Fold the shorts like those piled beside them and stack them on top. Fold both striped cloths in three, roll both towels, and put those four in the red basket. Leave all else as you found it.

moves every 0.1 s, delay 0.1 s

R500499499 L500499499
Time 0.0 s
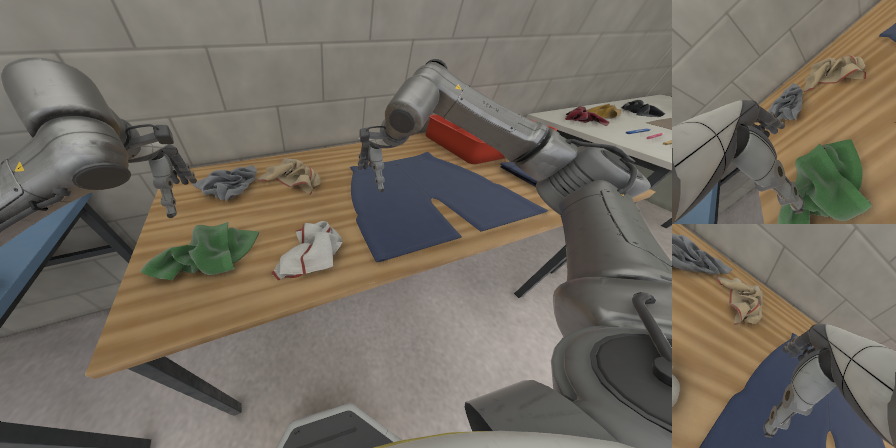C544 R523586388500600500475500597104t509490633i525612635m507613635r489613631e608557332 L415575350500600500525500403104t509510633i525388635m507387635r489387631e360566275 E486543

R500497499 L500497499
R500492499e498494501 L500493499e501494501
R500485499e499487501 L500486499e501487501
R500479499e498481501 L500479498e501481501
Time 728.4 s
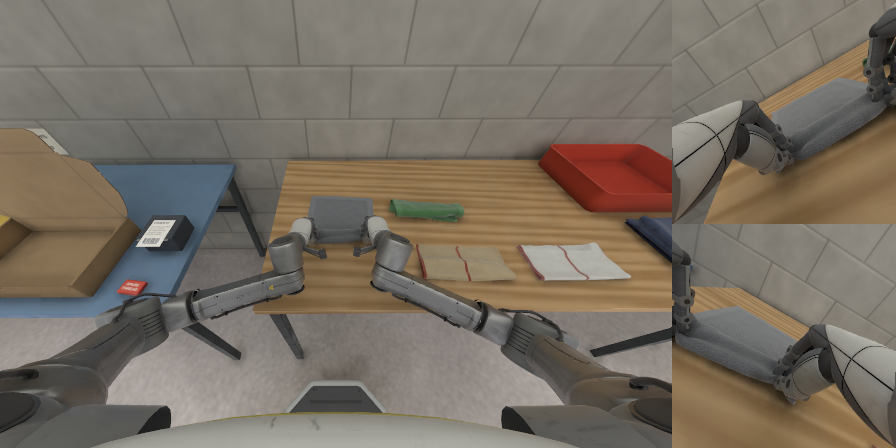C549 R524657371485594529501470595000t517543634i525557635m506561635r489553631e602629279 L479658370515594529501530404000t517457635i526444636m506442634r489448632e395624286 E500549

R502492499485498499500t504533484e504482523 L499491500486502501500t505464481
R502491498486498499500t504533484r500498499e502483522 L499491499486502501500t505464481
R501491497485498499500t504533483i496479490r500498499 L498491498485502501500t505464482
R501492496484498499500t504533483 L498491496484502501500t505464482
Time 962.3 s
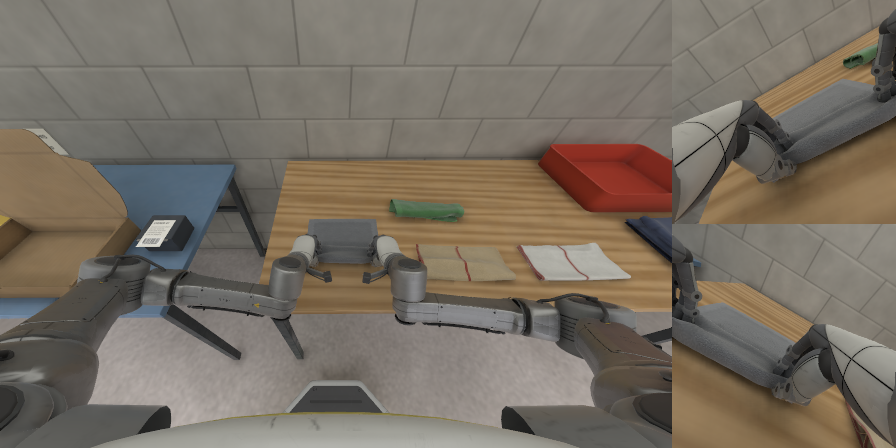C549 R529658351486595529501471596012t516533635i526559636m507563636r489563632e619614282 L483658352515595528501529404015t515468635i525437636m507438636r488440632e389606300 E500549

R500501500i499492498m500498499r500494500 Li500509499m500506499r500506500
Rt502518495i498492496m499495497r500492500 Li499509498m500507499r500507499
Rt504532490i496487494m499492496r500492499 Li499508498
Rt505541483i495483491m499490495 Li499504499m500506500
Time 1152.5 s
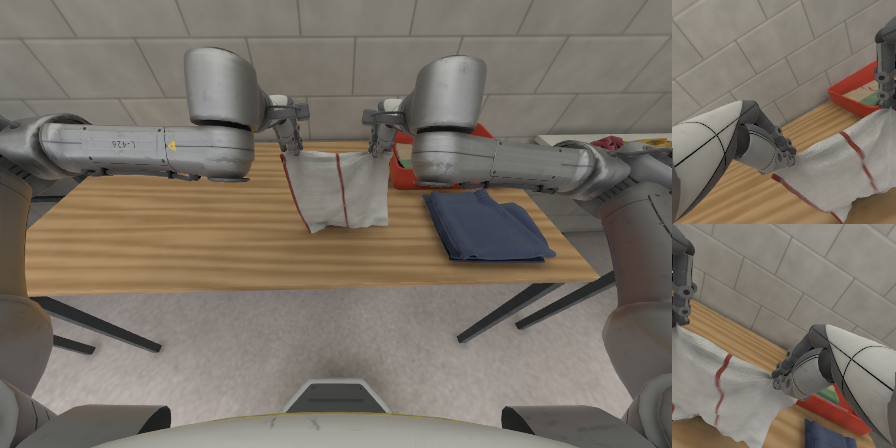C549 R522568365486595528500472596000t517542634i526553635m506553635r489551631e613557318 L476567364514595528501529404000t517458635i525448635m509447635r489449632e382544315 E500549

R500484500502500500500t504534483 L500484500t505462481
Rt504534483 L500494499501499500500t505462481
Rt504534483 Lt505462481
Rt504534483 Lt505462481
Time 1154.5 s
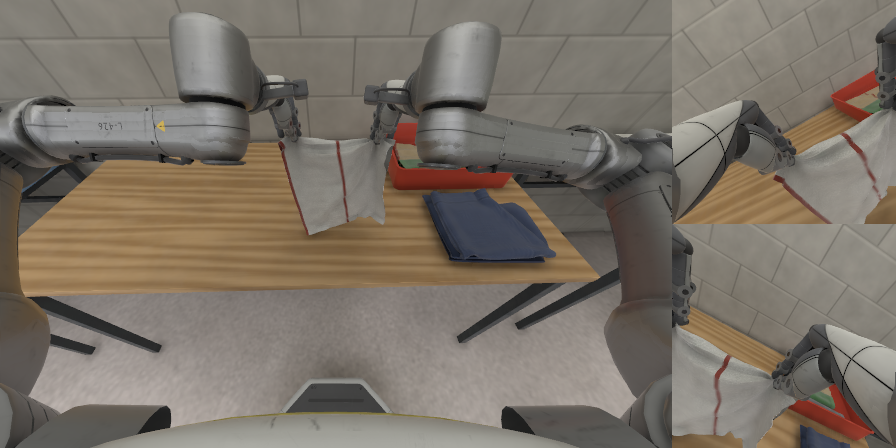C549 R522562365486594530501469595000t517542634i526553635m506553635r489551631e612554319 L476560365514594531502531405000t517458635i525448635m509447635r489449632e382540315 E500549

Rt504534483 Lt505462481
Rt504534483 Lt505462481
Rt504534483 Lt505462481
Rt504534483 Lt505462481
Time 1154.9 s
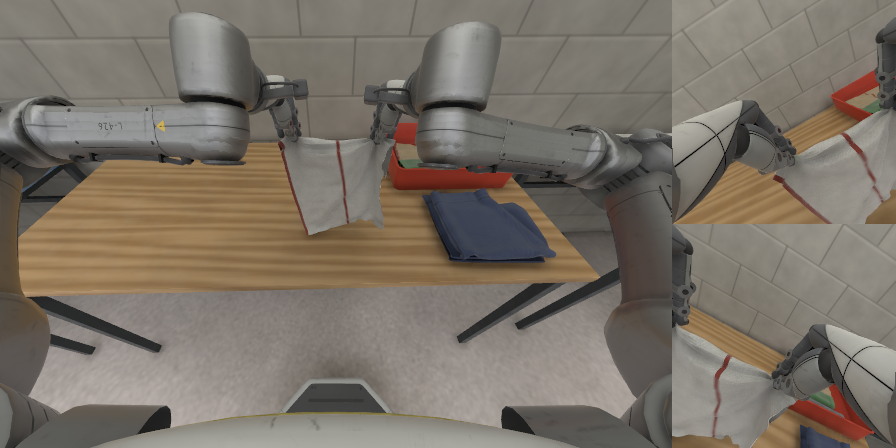C549 R522562365486594530501469595000t517542634i526553635m506553635r489551631e612554319 L476560365514594531502531405000t517458635i525448635m509447635r489449632e382540315 E500549

Rt504534483 Lt505462481
Rt504534483 Lt505462481
Rt504534483 Lt505462481
Rt504534483 Lt505462481
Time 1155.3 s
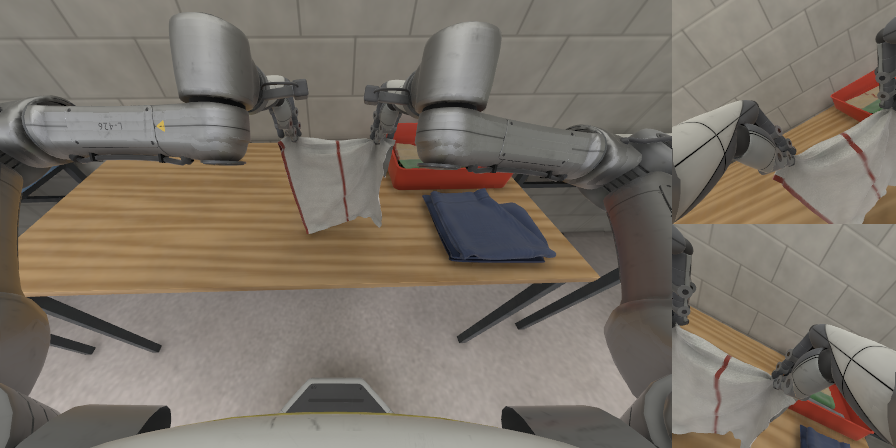C549 R522562365486594530501469595000t517542634i526553635m506553635r489551631e612554319 L476560365514594531502531405000t517458635i525448635m509447635r489449632e382540315 E500549

Rt504534483 Lt505462481
Rt504534483 Lt505462481
Rt504534483 Lt505462481
Rt504534483 Lt505462481
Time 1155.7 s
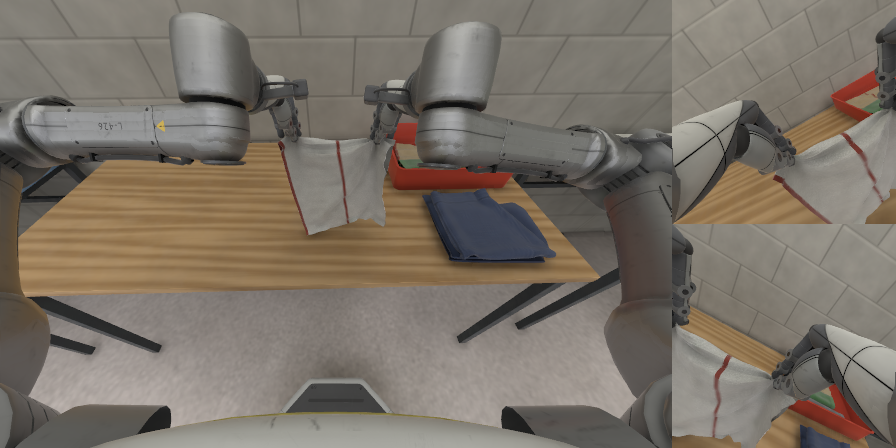C549 R522562365486594530501469595000t517542634i526553635m506553635r489551631e612554319 L476560365514594531502531405000t517458635i525448635m509447635r489449632e382540315 E500549

Rt504534483 Lt505462481
Rt504534483 Lt505462481
Rt504534483 Lt505462481
Rt504534483 Lt505462481
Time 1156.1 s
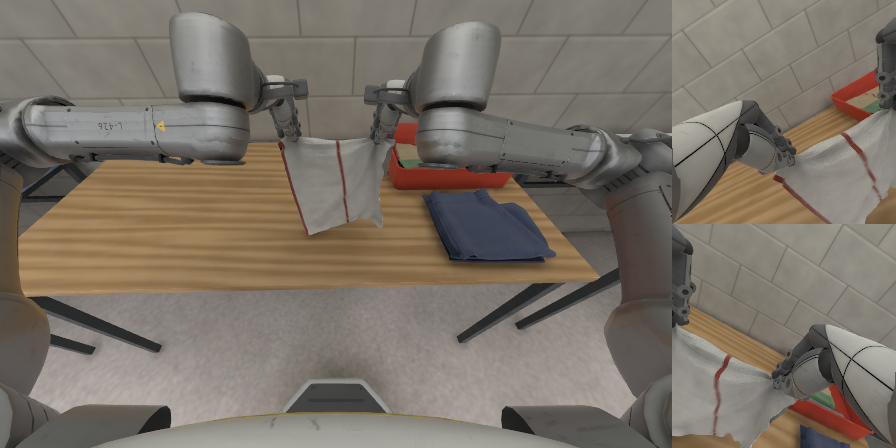C549 R522562365486594530501469595000t517542634i526553635m506553635r489551631e612554319 L476560365514594531502531405000t517458635i525448635m509447635r489449632e382540315 E500549

Rt504534483 Lt505462481
Rt504534483 Lt505462481
Rt504534483 Lt505462481
Rt504534483 Lt505462481
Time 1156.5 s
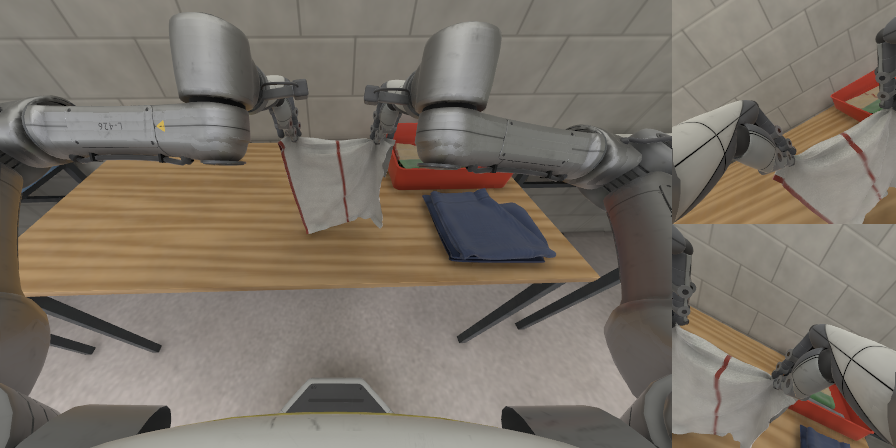C549 R522562365486594530501469595000t517542634i526553635m506553635r489551631e612554319 L476560365514594531502531405000t517458635i525448635m509447635r489449632e382540315 E500549

Rt504534483 Lt505462481
Rt504534483 Lt505462481
Rt504534483 Lt505462481
Rt504534483 Lt505462481
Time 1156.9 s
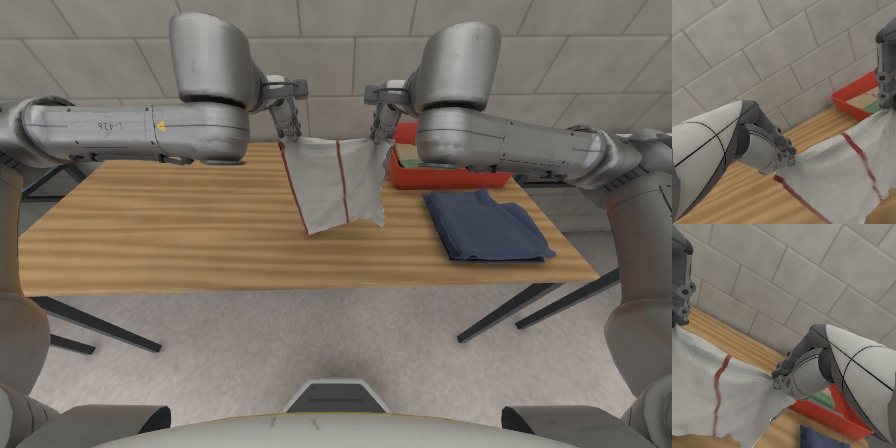C549 R522562365486594530501469595000t517542634i526553635m506553635r489551631e612554319 L476560365514594531502531405000t517458635i525448635m509447635r489449632e382540315 E500549

Rt504534483 Lt505462481
R499499498t504534483 L499498499t505462481
R496501497t504534483 L496494498t505462481
R492504496t504534483 L493491496t505462481
R490505496t504534483 L491489495t505462481
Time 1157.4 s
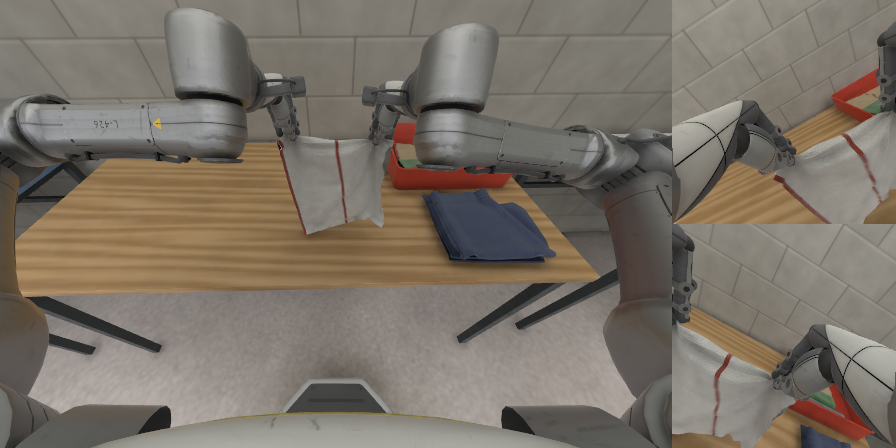C549 R520563365486594530501469595000t517542634i526553635m506553635r489551631e611554319 L475559365514594531502531405000t517458635i525448635m509447635r489449632e382540315 E500549

R490505497t504534483 L491491497t505462481
R494507501t504534483 L494498501t505462481
R498509504t504534483 L498506505t505462481e498504499
R500510506t504534483 L501510508t505462481e499506501
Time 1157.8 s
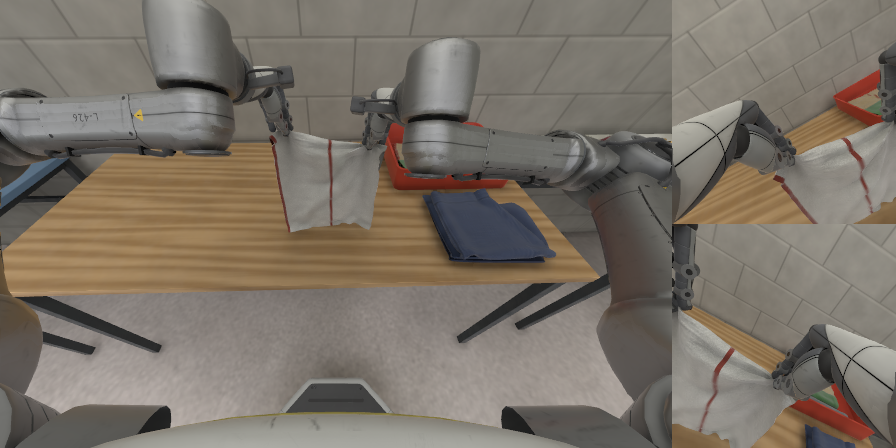C549 R518565365486594530501469595000t517542634i526553635m506553635r489551631e609556321 L472557365514594531501531405000t517458635i525448635m509447635r489449632e379538312 E500549

R501510507t504534483 L501509509t505462481
R501509507t504534483 L500509508t505462481
R500509506t504534483 L500509507t505462481
R500509506t504534483 L501510507t505462481
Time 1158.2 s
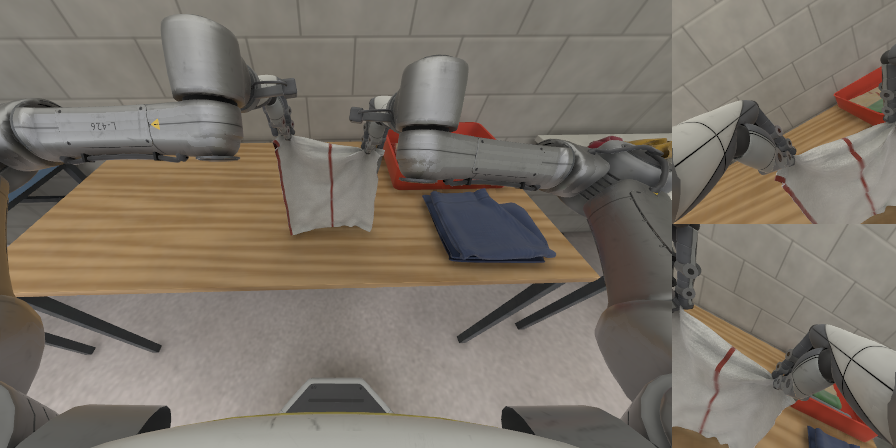C549 R517570368486594530501470595000t517542634i526553635m506553635r489551631e609559320 L472561369514594531502531405000t517458635i525448635m509447635r489449632e379541312 E500549

R500510506t504534483 L500510508t505462481
R501510507t504534483e500504499 L500510508t505462481
R501510508t504534483 L500510509t505462481
R501511510t504534483 L500512512t505462481
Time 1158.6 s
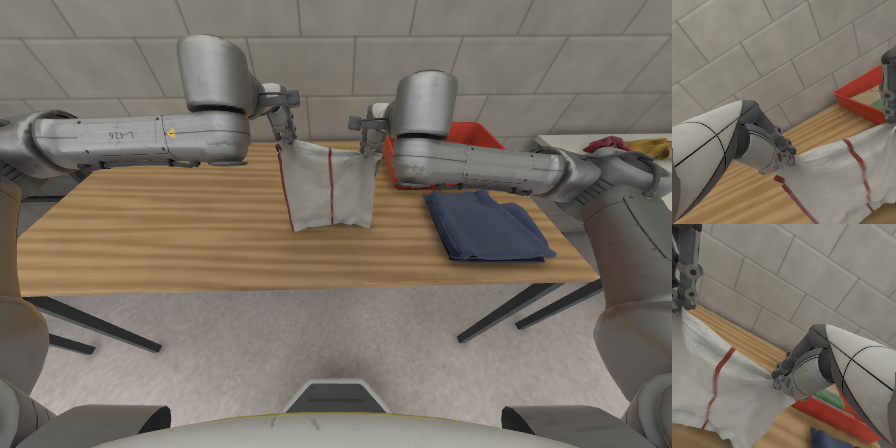C549 R517574371486594530501470595000t517542634i526553635m506553635r489551631e609561320 L472566372514594530501531405000t517458635i525448635m509447635r489449632e380544313 E500549

R500515513t504534483 L500514515t505462481
R500515515t504534483 L501516516t505462481
R500515516t504534483 L501516516t505462481
R500515515t504534483 L500516516500500499500t505462481
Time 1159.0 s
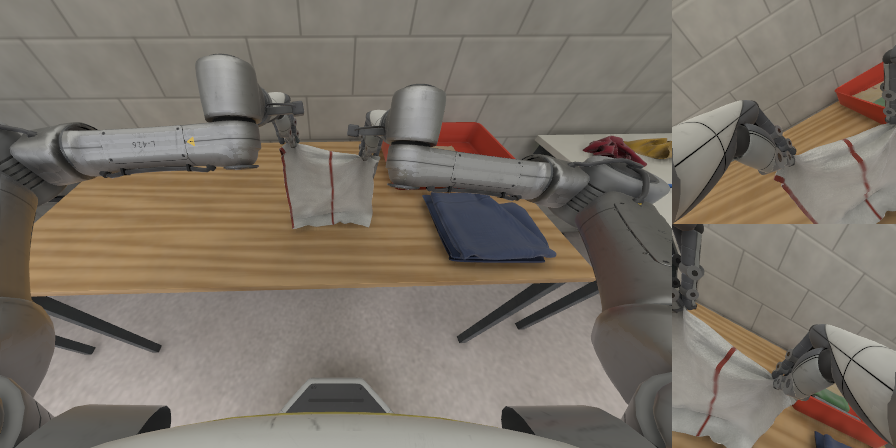C549 R517580377486594530501470595000t517542634i526553635m506553635r489551631e609565320 L472572379514594530501530405000t517458635i525448635m509447635r489449632e381549314 E500549

R500516515500500500500t504534483 L500515516t505462481
R500516515t504534483 L500515516500501500500t505462481
R500515515t504534483 L500516517t505462481e505507504
R501515515500500501500t504534483e497506500 L500515517500500500500t505462481e505507504
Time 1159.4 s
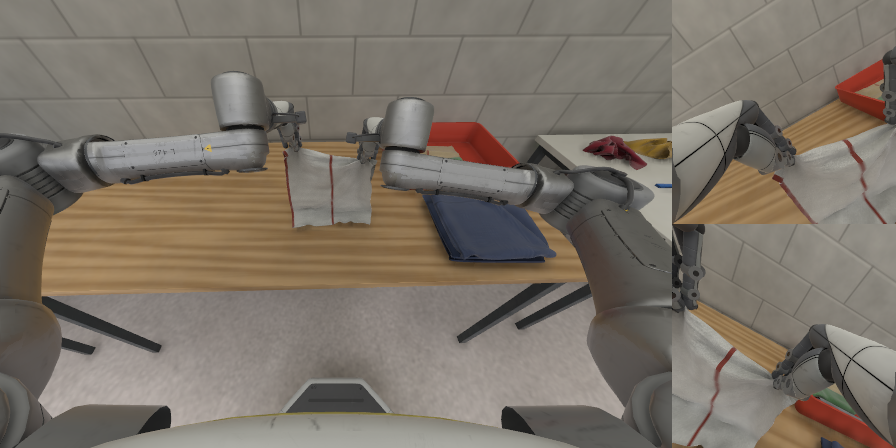C549 R517587384486595530500470595000t517542634i526553635m506553635r489551631e608569319 L472579386514594529501530405000t517458635i525448635m509447635r489449632e382553315 E500549

R500515515t504534483 L500515516t505462481
R500514515500500500500t504534483 L500515516t505462481
R500516515t504534483 L500517516500500500500t505462481
R501515515500500500500t504534483 L500515516t505462481
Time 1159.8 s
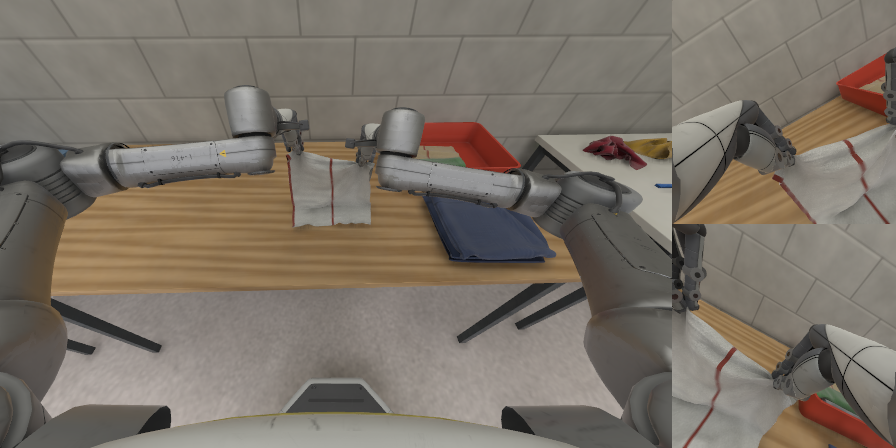C549 R517594391486595529500471596000t517542634i526553635m506553635r489551631e606572320 L472586393514595529501529404000t517458635i525448635m509447635r489449632e384557317 E500549

R501516515t504534483 L500515515500500500500t505462481
R500515514499500500500t504534483 L500515515500500500500t505462481
R500515514t504534483 L500516515499500500500t505462481
R500515514t504534483 L500517516t505462481
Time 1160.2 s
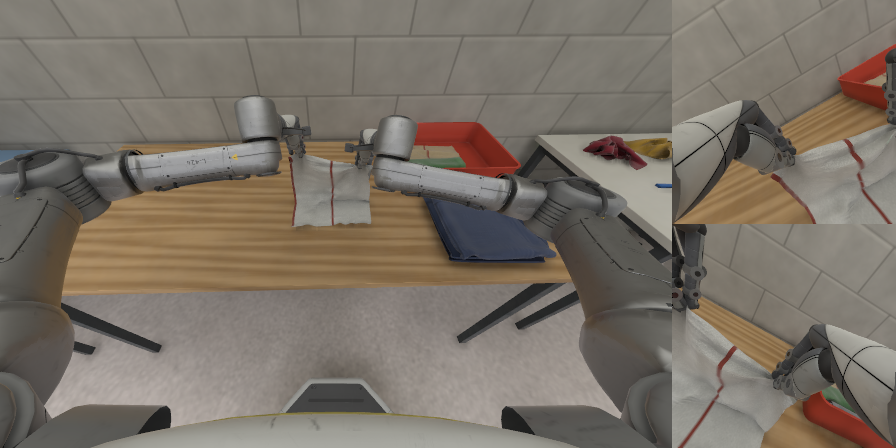C549 R517601397486595527500472596000t517543634i526553635m506553635r489551631e604575320 L472593400514595528501528404000t517458635i525448635m509447635r489449632e386561318 E500549

R501515514500500501500t504534483 L500516516t505462481
R500515514t504534483 L500515515500500500500t505462481
R500515514500500500500t504534483 L500515515t505462481e510507505
R500515514t504534483 L500516515500500500500t505462481e510506505
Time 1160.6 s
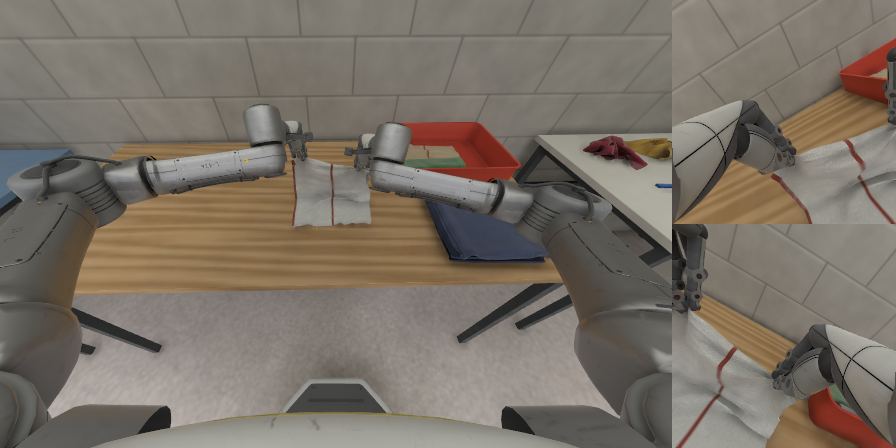C549 R517608404485595527500473596000t517543634i526553635m506553635r489551631e602578320 L472600407514595527500527404000t517458635i525448635m509447635r489449632e390565319 E500549

R500515514499500500500t504534483 L501516516t505462481
R500515514t504534483 L500516516499500500500t505462481
R501514514t504534483e491504503 L500515515t505462481
R500513512500500500500t504534483e491503503 L500514513t505462481
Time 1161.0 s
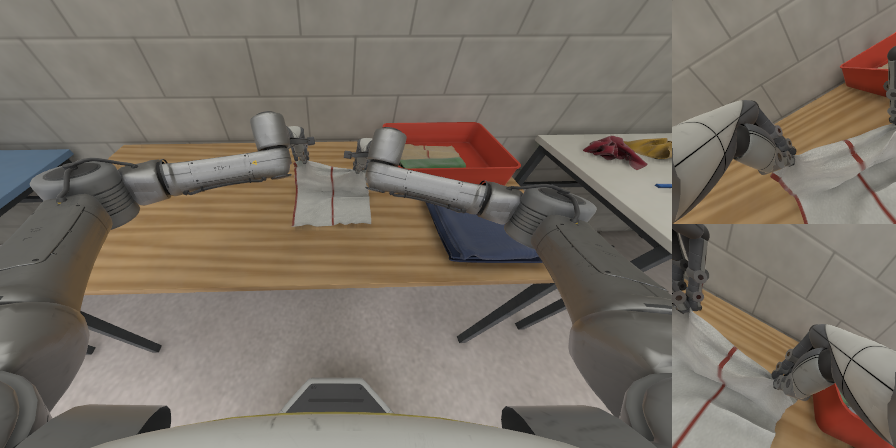C549 R517614410486596525500474597000t517543634i526553635m506553635r489551631e598581321 L472607414514596525500526403000t517458635i525448635m509447635r489449632e393568321 E500549

R500511511t504534483 L500513511t505462481
R500511510t504534483 L500512511500500500500t505462481
R500511509500500500500t504534483 L500512511499500500500t505462481
R500511509499500500500t504534483 L500512511t505462481
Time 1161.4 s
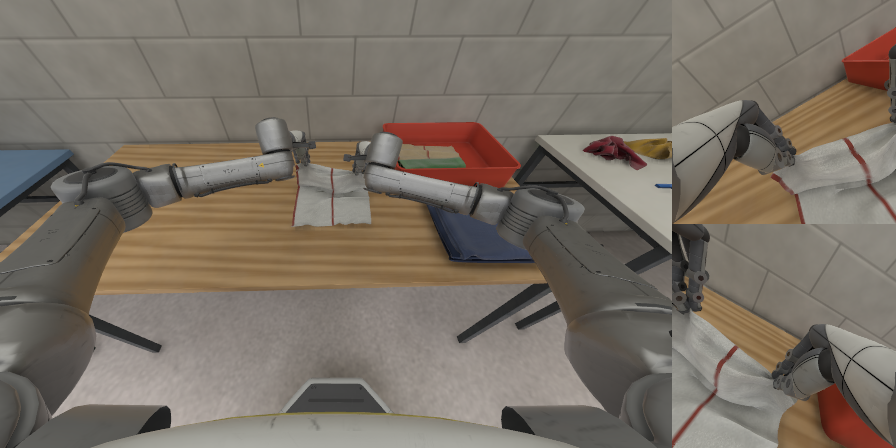C549 R517620415486596525500475597000t517543634i526553635m506553635r489551631e595582322 L472613420514596525500525403000t517458635i525448635m509447635r489449632e397571322 E500549

R500511510t504534483 L500512511t505462481
R500511510t504534483 L500512511500500500500t505462481
R500511510500500500500t504534483 L501512511t505462481
R501511510t504534483 L500512512499500500500t505462481
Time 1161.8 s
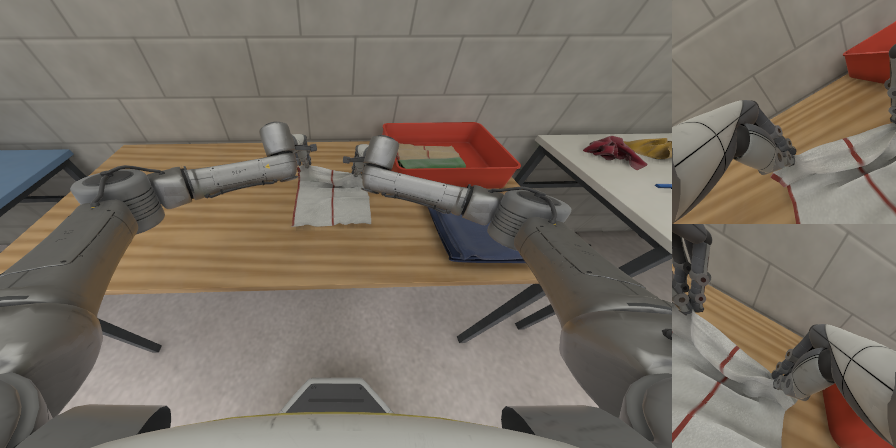C549 R517625419486596524500476597000t517543634i526553635m506553635r489551631e592584323 L472619425514596524500524403000t517458635i525448635m509446635r489449632e401573324 E500549

R500511510499500500500t504534483 L500513511t505462481
R500511509t504534483 L500512511t505462481
R500510509t504534483 L500512510t505462481
R500508507t504534483 L500511509500500500500t505462481
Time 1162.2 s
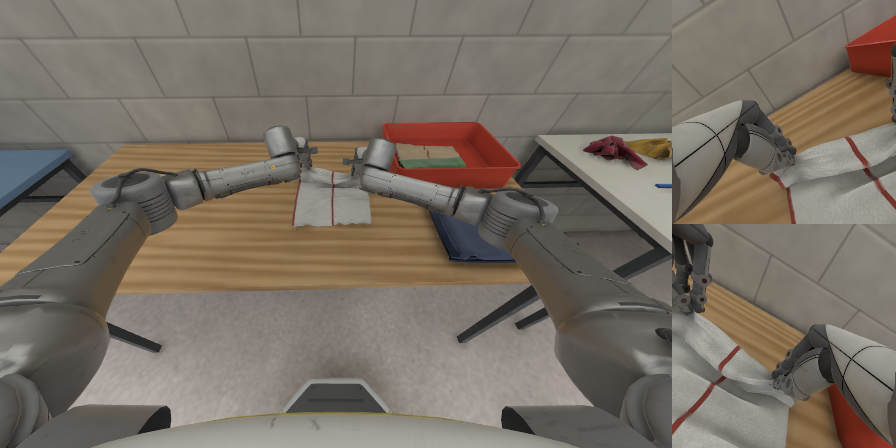C549 R517630424486597522500478597000t517543634i526553635m506553635r489551631e588585323 L472625430514596522500523403000t517458635i525448635m509446635r489449632e406576325 E500549

R500506504500500500500t504534483 L500510506t505462481
R501505503t504534483 L500509505t505462481
R501506503t504534483 L499509504500500500500t505462481e511502504
R500506503t504534483 L500510505t505462481
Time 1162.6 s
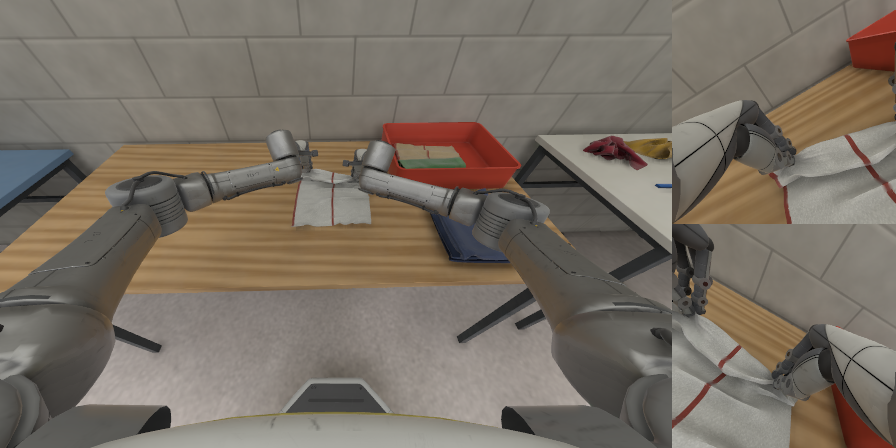C549 R517633426486597522500478598000t517543634i526553635m506553635r489551631e585587324 L472629433514597522500522403000t517458635i525448635m509446635r489449632e410578326 E500549

R500506503499500500500t504534483 L500509505t505462481
R499505503t504534483 L500509505499499500500t505462481
R500505503t504534483 L500509505t505462481
R500505503t504534483 L501509504500500500500t505462481
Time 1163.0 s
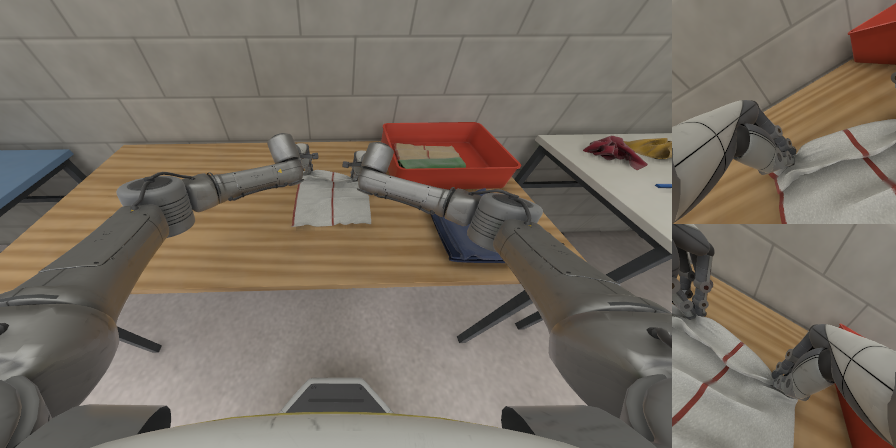C549 R517636428486597521500479598000t517543634i526553635m506553635r489551631e583587324 L472634436514597521500521402000t517458635i525448635m509446635r489449632e413579327 E500549

R501505503500500500500t504534483e493498503 L500508504t505462481
R500503501t504534483m499489494e494498503 L500505502t505462481
Rt504534483 Lt505462481
Rt504534483 Lt505462481
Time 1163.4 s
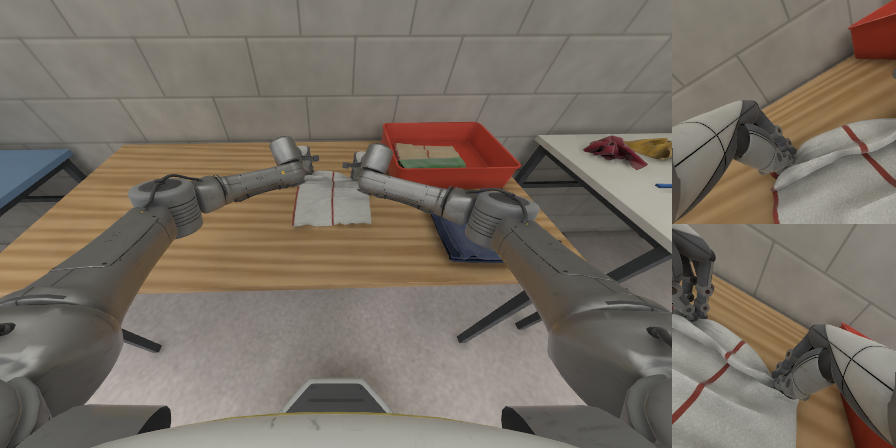C549 R517638429486597521499479598000t517543634i526553635m506554635r489551631e582587325 L472637437514597521500521402000t517458635i525448635m509446635r489449632e417581327 E500549

Rt504534483 Lt505462481
R500499499t504534483 Lt505462481
Rt504534483 Lt505462481
Rt503529486i495484492m501493496r500503501 Lt504467484i495516492m497508495r500497500
Rt500510495i499501500m501505499r500512501 Lt501487493i499498499m498497498r500492500
R500498498t498491499i500515500m501515500r500517501 Lt498508499i500485501m499484501r500482500
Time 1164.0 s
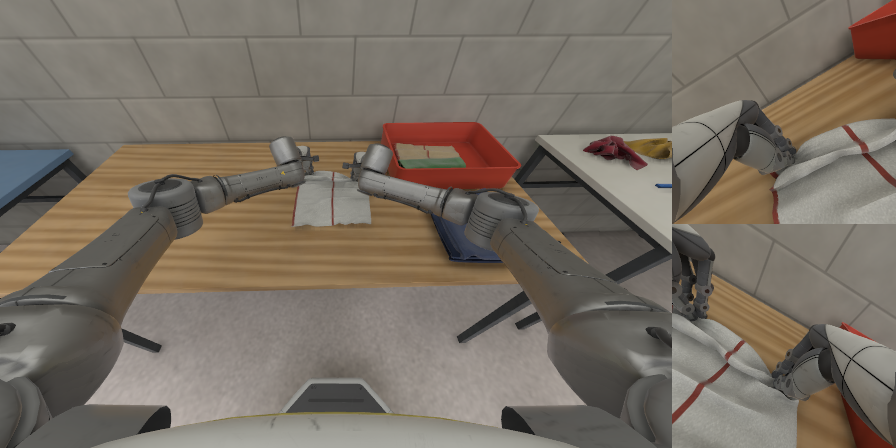C549 R517638430486597521500479598000t517543634i525553635m506553635r489552631e581587325 L472637437514597521500521402000t517458635i525447635m508446635r489448632e417581327 E500549

Rt497484501i500517501m500519501r500520501 Lt498515500i501481501m499481501r500478501
Rt497480502i499519500m500516501r500511499 Lt497520501i499481500m499484500r500486500
Rt498490501i499510499m500508500r500506499 Lt498511500i499490499m499493499r500494499
Ri500503499m500502500r500502499 Lt499503500i499498499r500499499
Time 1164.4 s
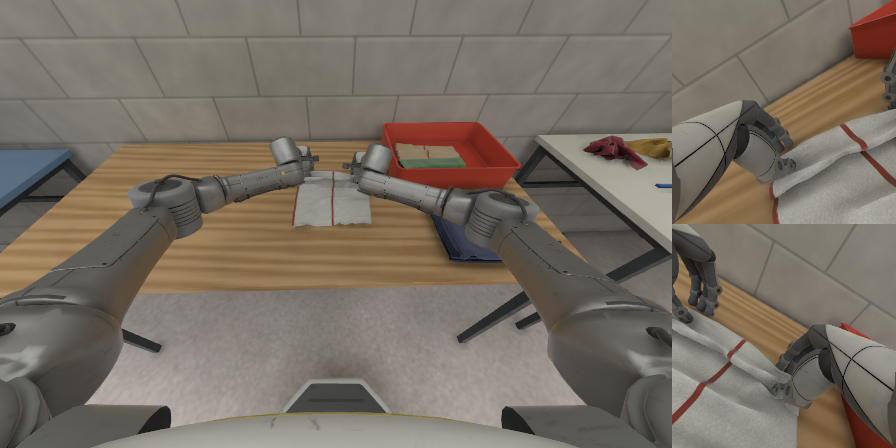C549 R517638429486597521500479598025t515530634i525571637m507572636r489572632e582587325 L472637437514597521500521402025t515469634i526428636m506428636r489427632e416581327 E500549

Rt500501500
Ri500499500
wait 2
R500498499 L500498499
hold
R500498499
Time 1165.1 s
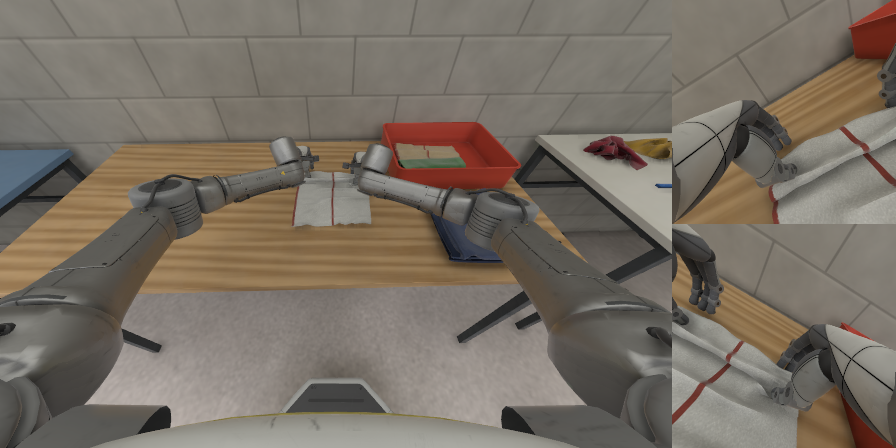C549 R517638429486597521500479598030t515528634i525574635m507574636r489574631e582587325 L472637437514597521500521402031t515473634i525426635m506426635r489426631e417581327 E500549

L500498498
R500498499
R500497498 L500497498499500500500
R500495498499500500500 L500496498
R500494498 L500494498
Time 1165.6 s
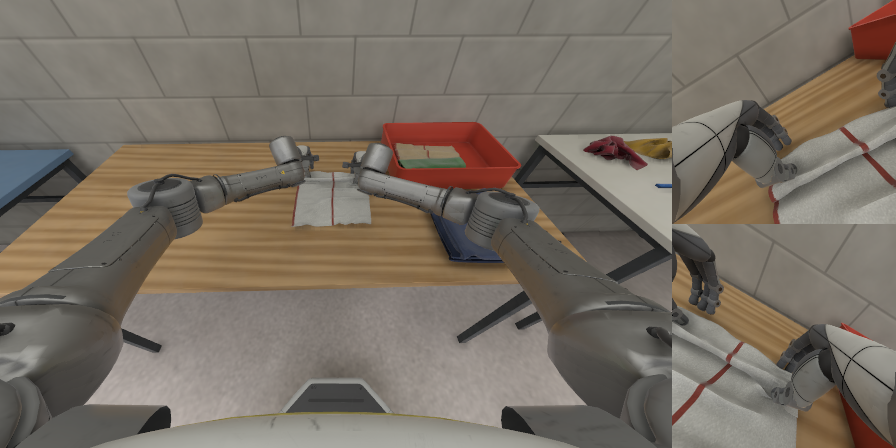C549 R517637429486597521500479598030t515528634i525574635m507574636r489574631e582587325 L472636437514597521500521402031t515473634i525426635m506426635r489426631e416580327 E500549

R500494498499499500500 L500494498
R500494498 L500494498499500500500
R500494498 L500494498
R500492498499500500500 L500491497499501500500
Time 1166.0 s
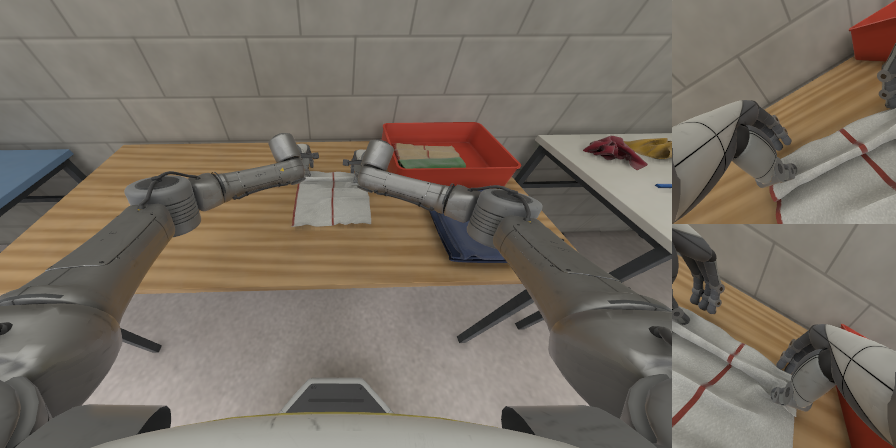C549 R517636429486597519499480598030t515528634i525574635m507574636r489574631e582585325 L472635437514597520500520402031t515473634i525426635m506426635r489426631e416579327 E500549

R500488497498500500500 L500489495499501500500
R500485497 L500487494498500500500
R501486496498500500500 L499487493
R500487496 L501486493498500500500
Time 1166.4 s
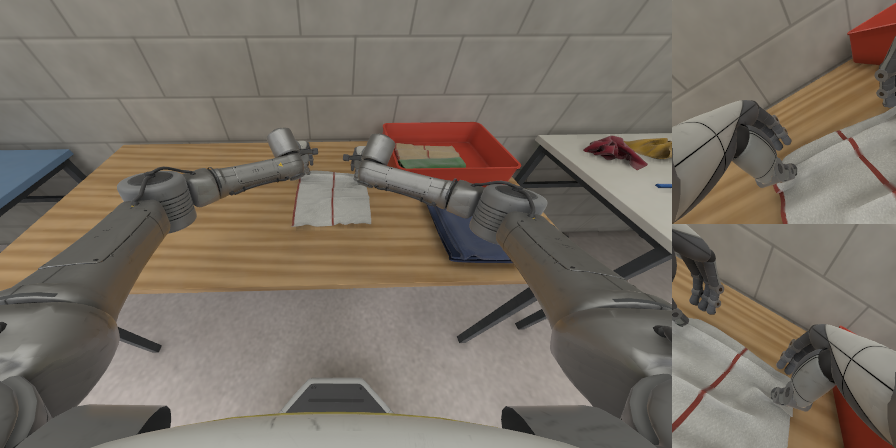C549 R517631428486597518499482598030t515528634i525574635m507574636r489574631e583583326 L472631436514597518499518402031t515473634i525426635m506426635r489426631e414576328 E500549

R500486497498500500500 L500487494
R500489498 L500490495
L500495497499500500500
hold
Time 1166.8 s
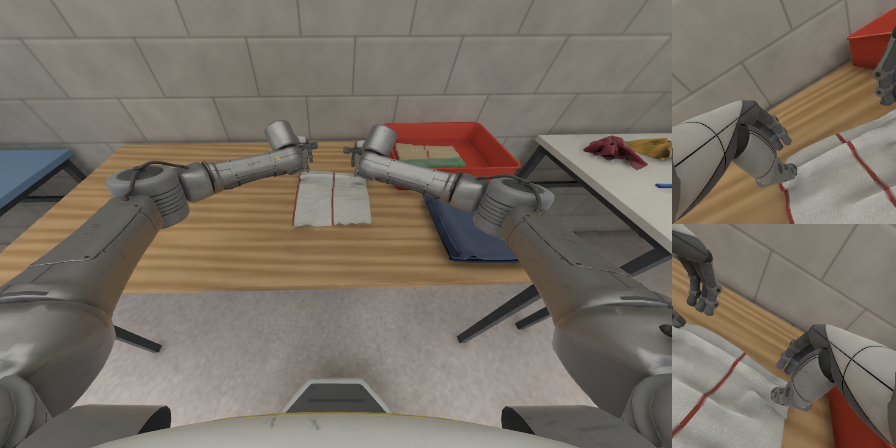C549 R517627428485598515499484599030t515528634i525574635m507574636r489574631e584580327 L472626434514598516499516401031t515473634i525426635m506426635r489426631e412574328 E500549

hold
R500499497 L500499497
R500497492499500500500 L500497488499501500500e495496500
R500496486498499500500 L500497480498501500500
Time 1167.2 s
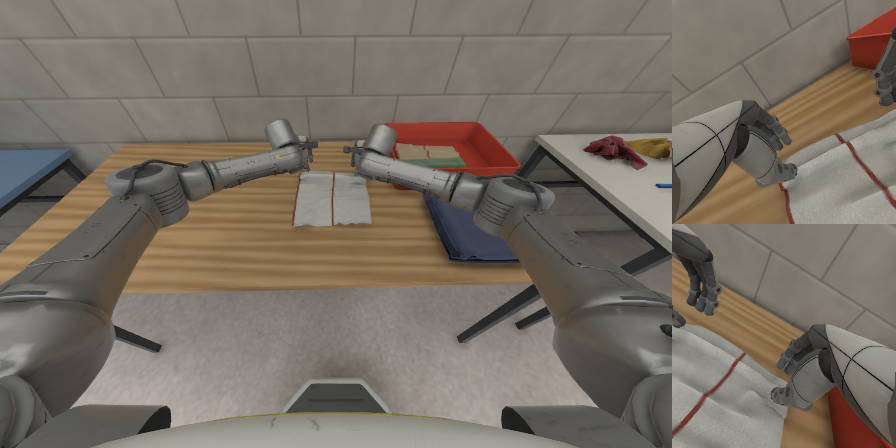C549 R517627427486598515499485599030t515528634i525574635m507574636r489574631e584580327 L472626434514598515499515401031t515473634i525426635m506426635r489426631e412573328 E500549

R500495483497499500500 L500496475497500500500
R500496483496500500500e506495499 L500497474496500501500
R500496484496500500500e505494500 L500496475496501501500
R499497484497499500500e505497499 L501497475496501500500
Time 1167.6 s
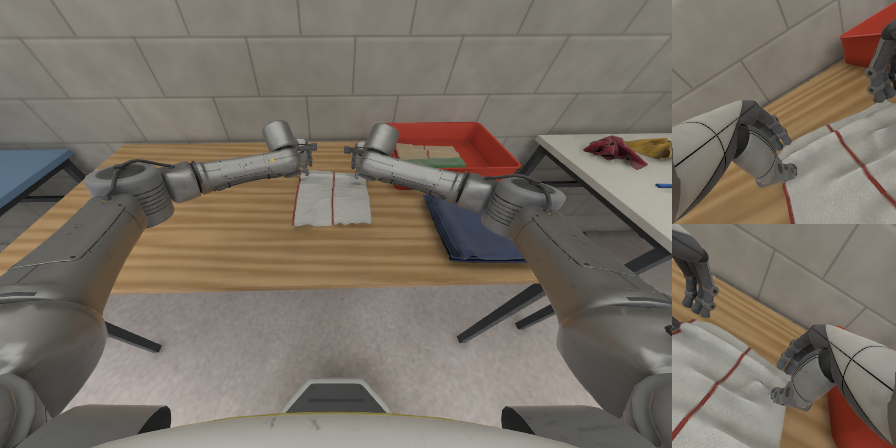C549 R517625422485598511498488599030t515528634i525574635m507574636r489574631e588579326 L472625425514598512499512401031t515473634i525426635m506426635r489426631e405571326 E500549

R499499483497499500500e505500498 L500499477
R500501483497500500500e505500498 L500501479497500500500
R500502483497500500500 L500503481497500500500
R500502483497499499500 L501503481497501500500
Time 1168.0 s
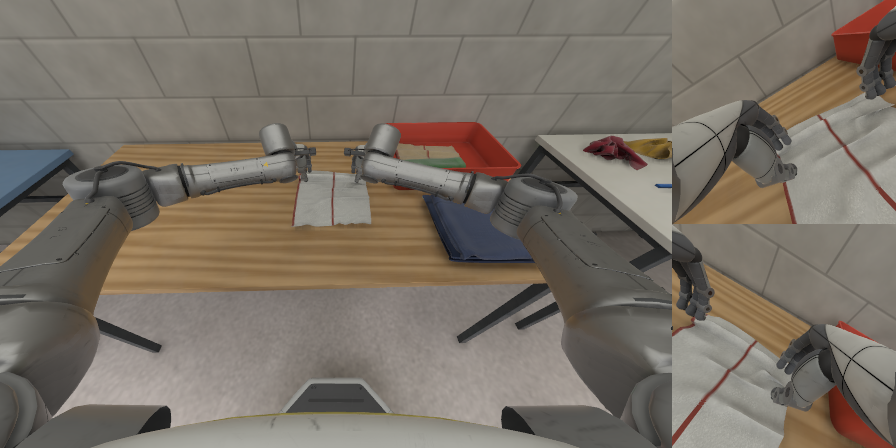C549 R517625415485599507498492600030t515528634i525574635m507574636r489574631e592578325 L472625415514599508498508400031t515473634i525426635m506426635r489426631e400571324 E500549

R500502484 L501503481497501500500
R500502484498500500500 L501502481497501500500
R500503483497500500500 L501502480497500500500
R500502484497500500500 L500502482
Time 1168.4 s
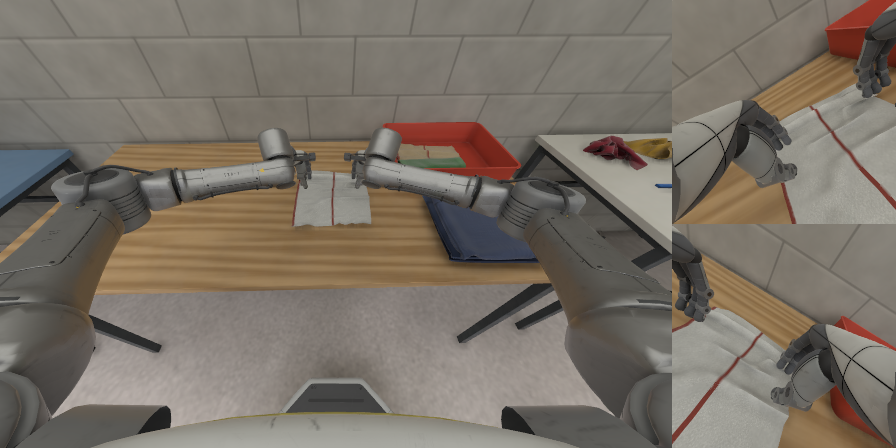C549 R517626408486599504497495600030t515528634i525574635m507574636r489574631e595579323 L473626408514599504497504400031t515473634i525426635m506426635r489426631e396572322 E500549

R500501490 L500502488498500500500
hold
R500499499
hold
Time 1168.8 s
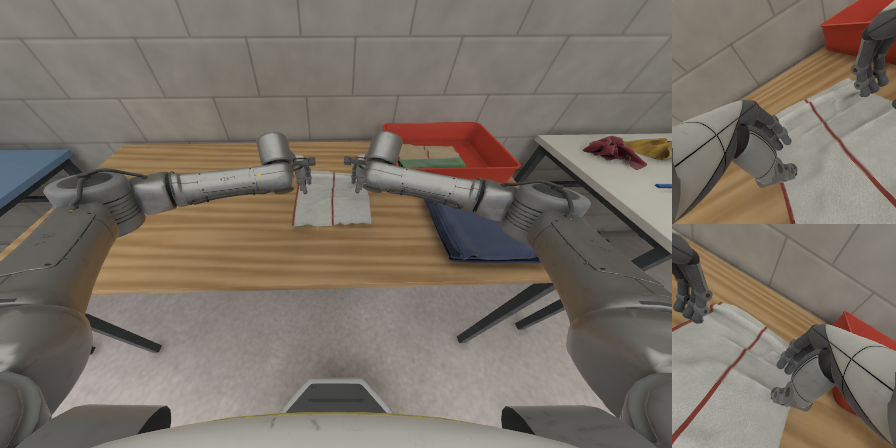C549 R517627404486599502497498600030t515528634i525574635m507574636r489574631e596580323 L473627403514599501497502400031t515473634i525426635m506426635r489426631e394572321 E500549

hold
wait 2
R500498498
hold
hold
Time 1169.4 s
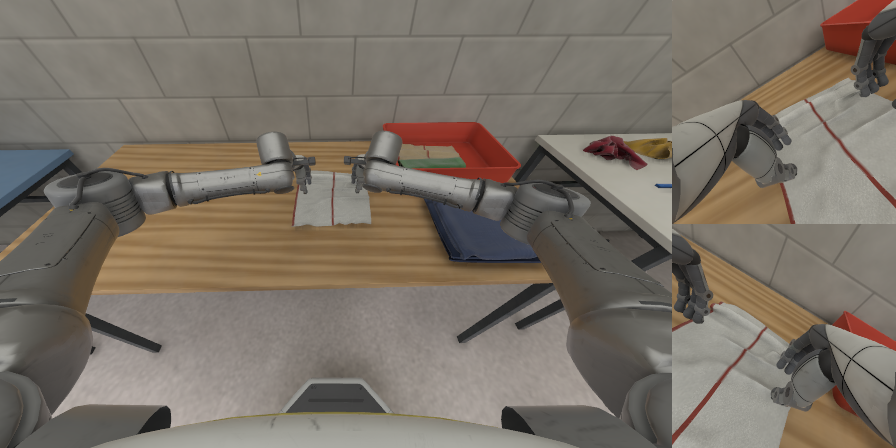C549 R517627404486599501497498600030t515528634i525574635m507574636r489574631e596579323 L473627403514599501497501400031t515473634i525426635m506426635r489426631e394572321 E500549

hold
R501506500 L500505498
R501512500 L499512497e502505500
R501516500 L499516496
R500515499 L499514496
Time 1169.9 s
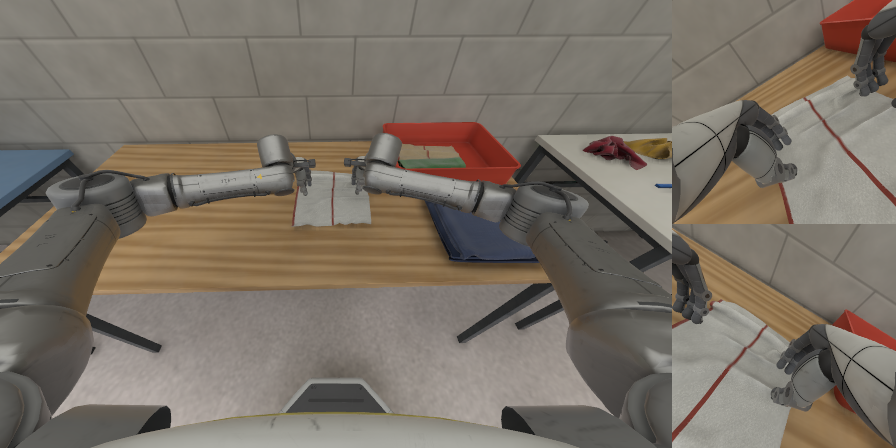C549 R517630404486599501497498600030t515528634i525574635m507574636r489574631e596581322 L473630403514599501497501400031t515473634i525426635m506426635r489426631e394573320 E500549

R501516499 L499515496
R501515499 L499515496
R500511499 L499511497
R500508499 L500507498
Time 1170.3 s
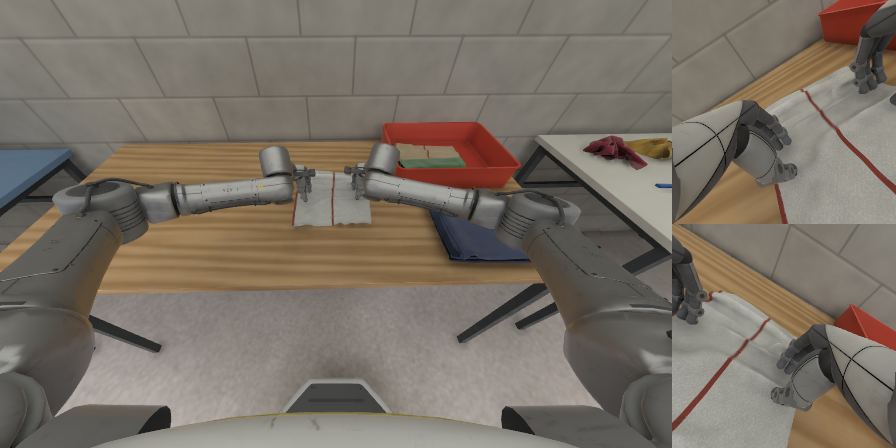C549 R517636405486599501497498600030t515528634i525574635m507574636r489574631e595585321 L472636402514599501497501400031t515473634i525426635m506426635r489426631e394577319 E500549

R501505499 L500506499
R501505499 L501506499
R500504499 L501504499
R500503499 L500503499
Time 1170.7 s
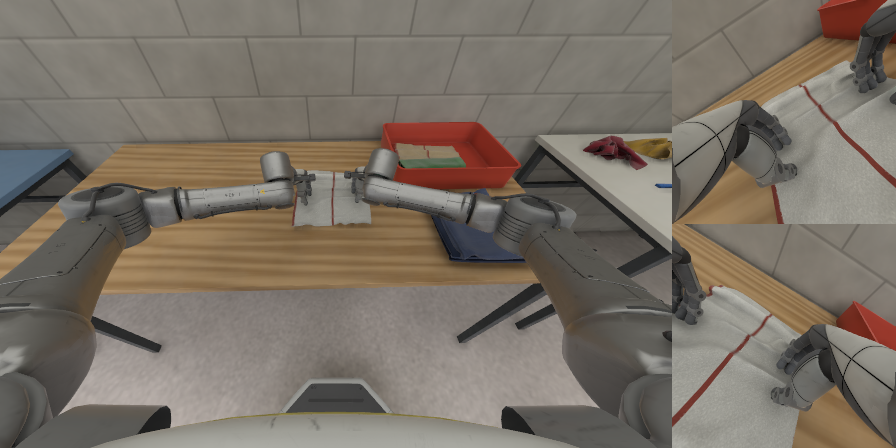C549 R517639405486599501497498600030t515528634i525574635m507574636r489574631e595586321 L472640401514599501497501400031t515473634i525426635m506426635r489426631e395579319 E500549

R500501499
R500502499 L500502499
Lm500500501
hold
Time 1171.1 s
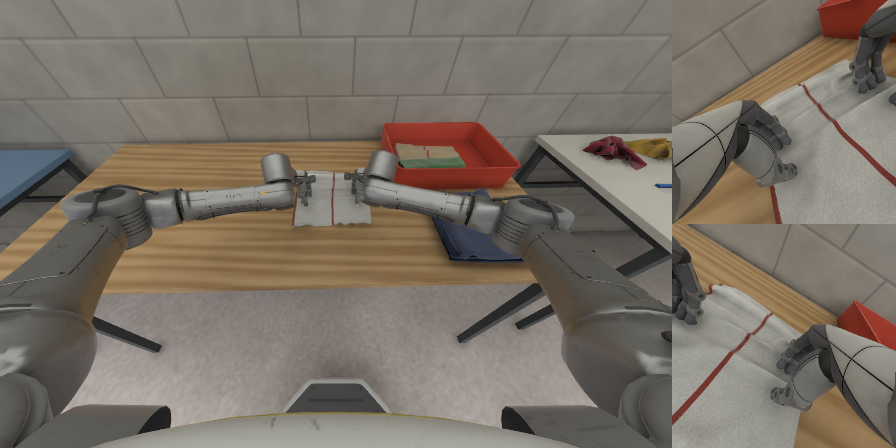C549 R517640405486599502497498600030t515528634i525574635m507574635r489574631e594587321 L472640402514599501497502400030t515473634i525426635m506426635r489426631e395579319 E500549

Lm501500501
hold
Rt500502500i500498500m500498500r500498500 Lt500498500i500501500m500501500r500502500
Rt501505500i500495500m500495500r500495500 Lt501495500i500504500m500505500r500505500
hold
Rt501505500i500495500m500496500r500495500 Lt501495500i500504500r500505500
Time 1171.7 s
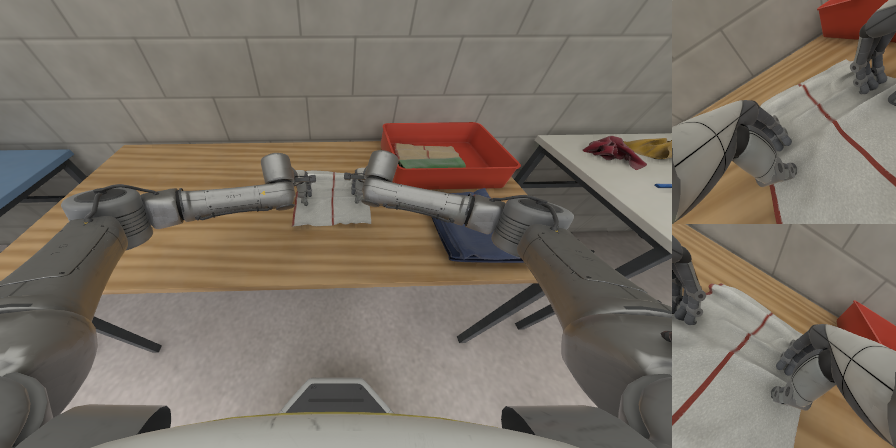C549 R517640405486599502497498600024t515530634i525571635m507571635r489571631e594587321 L472640402514599501497502400026t515470634i525429635m507429635r489429631e395580319 E500549

Rt501504500i500495500m500496500r500495500 Lt501496500i500504500m500504500r500505500
Rt501504500i500495500m500496500r500495500 Lt501496500i500504500m500504500r500505500
Rt501504500i500495500m500496501r500495500 Lt501496500i500504500m500504500r500505500
Rt501505500i500495500m500496501r500495500 Lt501496500i500504500m500504500r500505500
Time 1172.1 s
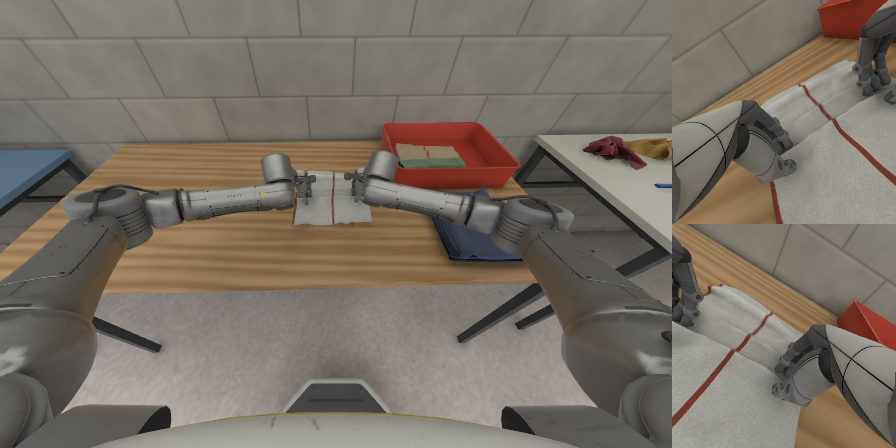C549 R517640405486599502497498600014t516535634i525565636m507566635r489565631e594587321 L472640402514599501497502400016t516466634i525434635m507434635r489435631e395579319 E500549

Ri500495500m500496501r500495500 Lt501496500i500504500m500504500r500505500
Rt501505500i500494500m500496500r500495500 Lt501496500i500505500m500504500r500505500
Rt501504500i500494500m500495500r500495500 Lt501496500i500505500m500504501r500505500
Rt501504500i500494499m500496500r500495500 Lt501496500i500505500m500504501r500505500
